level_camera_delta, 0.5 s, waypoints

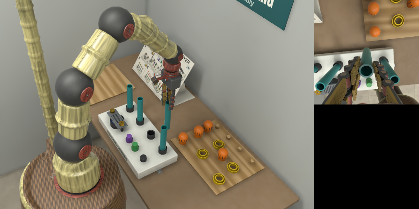R 97 1119 1194, 0 100 -1, 47 -1 -88, 28. Base. Camera 2144, 3 69 73, 100 -4 0

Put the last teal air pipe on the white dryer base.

R422523495500500501496 B500500500
